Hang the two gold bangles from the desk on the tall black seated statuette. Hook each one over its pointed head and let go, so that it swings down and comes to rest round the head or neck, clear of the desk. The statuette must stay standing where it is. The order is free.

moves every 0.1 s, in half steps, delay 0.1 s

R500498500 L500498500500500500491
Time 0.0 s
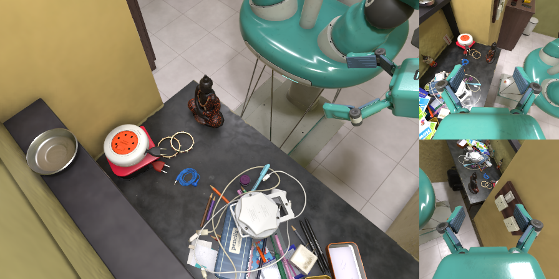C563 R463589446510551414413463468096e528547492 L549598321425546547551495586096e619556359

L492506502500498500500
L480518500500494500500
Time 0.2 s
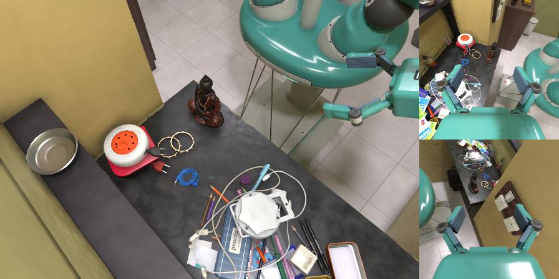C563 R463589446510551414413463468096e528547492 L548598321425546547551495586094e619556359

L461536501498486501500
L439554502499478503500
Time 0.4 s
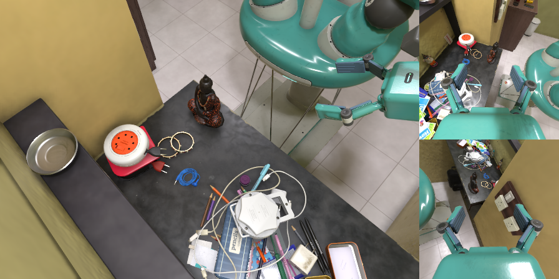C563 R463589446510551414413463468096e528547492 L546601321423546545548496588087e619556359

L427566504498472501500
L420574505497470499500
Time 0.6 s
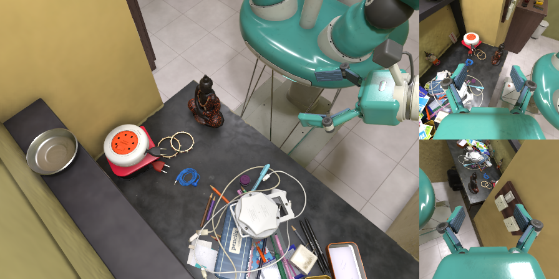C563 R463589446510551414413463468096e528547492 L538607321419546538540496591087e618556359

L420576505497468499500
L420576505498468496500
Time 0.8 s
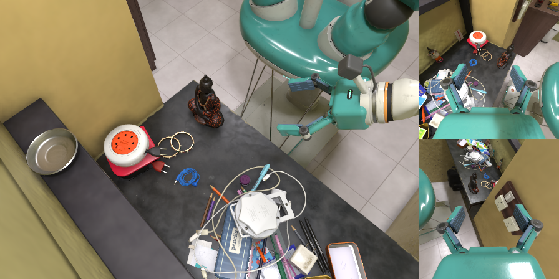C563 R462589446509551414413463468096e528547492 L527618322415547526527497596087e614556358

L421574506498466492500
L422574508498466490500
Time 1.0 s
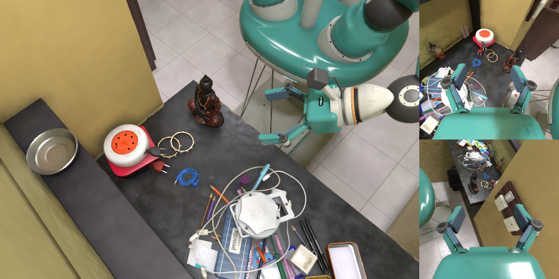C563 R463589446509551414413463468096e528547492 L518626322414549515516496599087e610557356

R501498502 L424576512498468486500
L423576514498468481500
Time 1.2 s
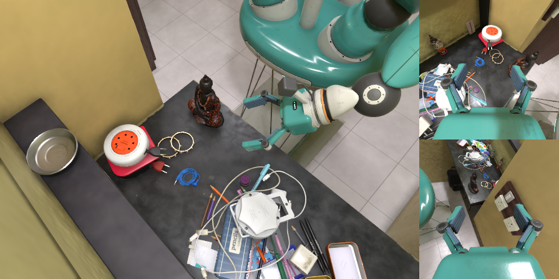C563 R463589446509551414413463468096e528547492 L510635324415553505504497600087e604558354

L426572517500470476500
L431570522501472473500
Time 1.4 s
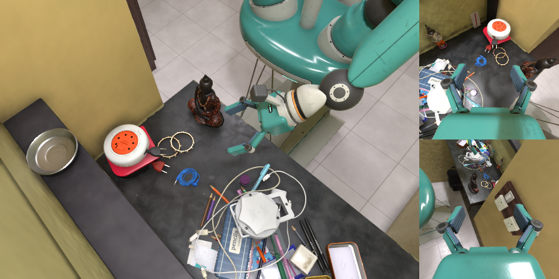C563 R463589446509551414413463468096e528547492 L504641325419558498495497600087e600559353

L435564526500474471500
L439562535501478469500
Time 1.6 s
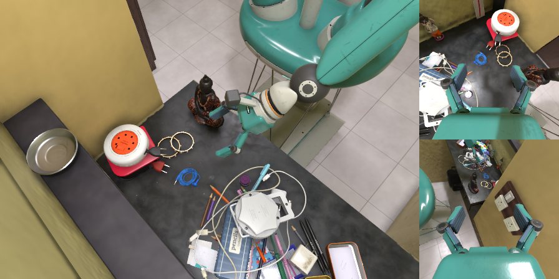C563 R463589446509551414413463468096e528547492 L497649327426566490485497599087e592561353

L444556544502480468500
L444556551502482468500
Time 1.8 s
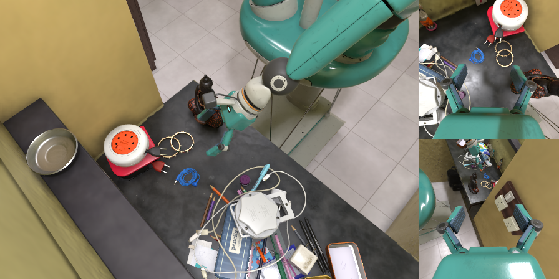C563 R463589446509551414413463468096e528547492 L489657333438577485475499597087e577565355

L448558553505486469500
L450566554509488472500
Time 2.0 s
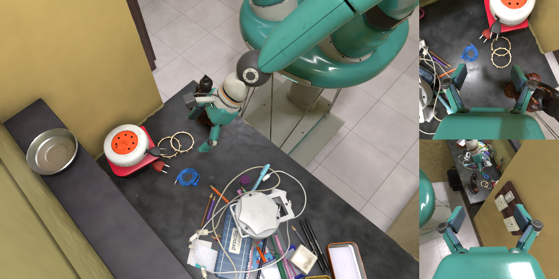C563 R463589446509551414413463468096e528547492 L483664338448584483470501595087e568569358

L460560541509492478500
L473546522507496486500
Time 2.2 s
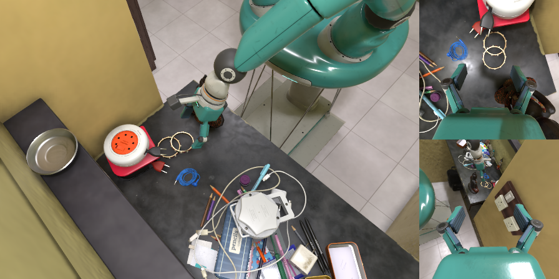C563 R462590446509551414413463468096e528547492 L478671343457589485467500594087e559574360

L486526507503498492500
hold
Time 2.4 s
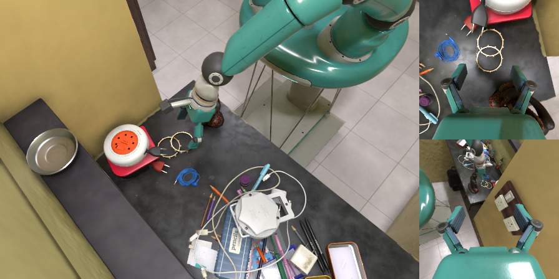C563 R462589446509551414413463468096e528547492 L476675344460591486466500594087e556577360

hold
hold
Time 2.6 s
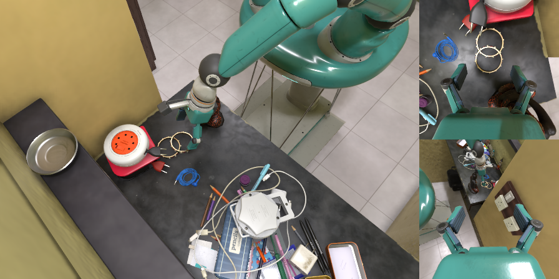C563 R463589446510551414413463468096e528547492 L476675344460591486466500594087e555577360

hold
hold
L501494497
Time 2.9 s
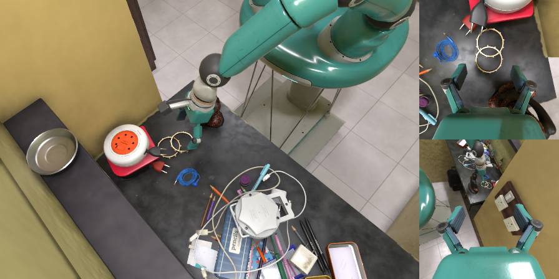C563 R462589446510551414413463468096e528547492 L476675344460591486466500594087e556577360

hold
L500496500
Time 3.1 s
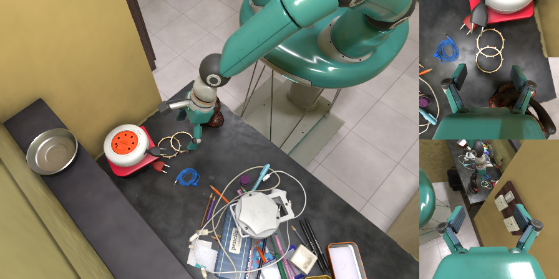C563 R463589446510551414413463468096e528547492 L476674344460591485466500594087e556577360

hold
hold
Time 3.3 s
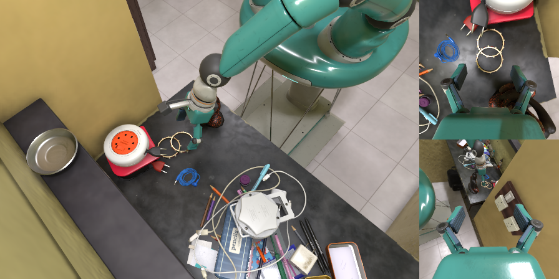C563 R462589446510551414413463468096e528547492 L476674344460591485466500594087e556577360

L496510500
L490522498
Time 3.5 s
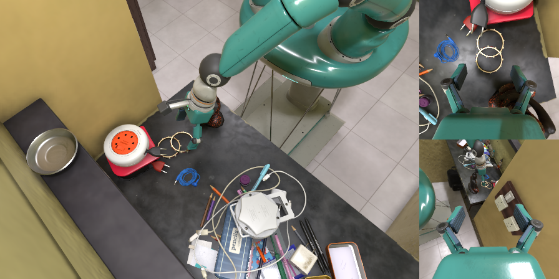C563 R463589446510551414413463468096e528547492 L476675344460591485466500594087e556577360

L484536494
L481540493
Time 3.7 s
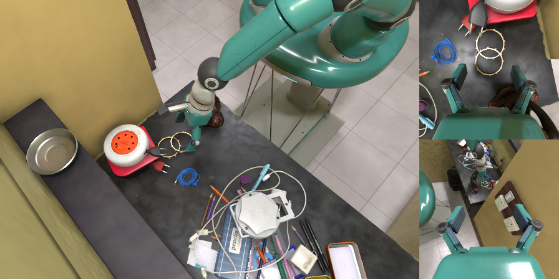C563 R463589446510551414413463468096e528547492 L475678344460591486466500594087e554579360

L485530496
L492516497501500502460
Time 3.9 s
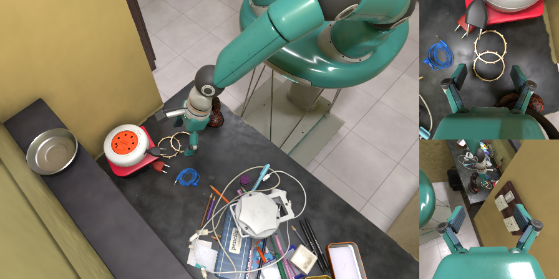C563 R462589446510551414413463468096e528547492 L473683343460591486466500594087e551583359

L496506497501500502460
L499502498500500500460
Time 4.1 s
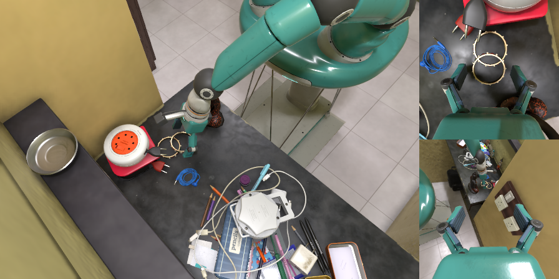C563 R462589446510551414413463468096e528547492 L472684343460591486466500594087e550585359

hold
L501498502500500500460
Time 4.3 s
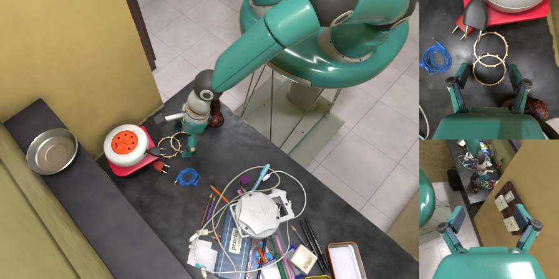C563 R462589446510551414413463468096e528547492 L472685342460591486466500594070e550586359

L501498502500500500490
L500498500500500500490
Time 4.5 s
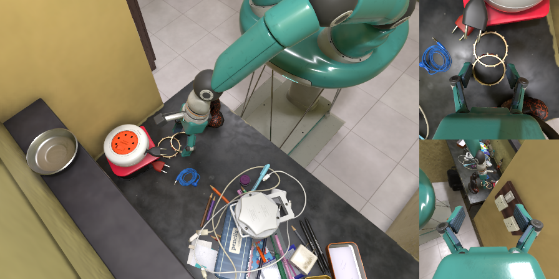C563 R462589446510551414413463468096e528547492 L472685342460591486466500594070e550586359

L500498500500500500490
hold
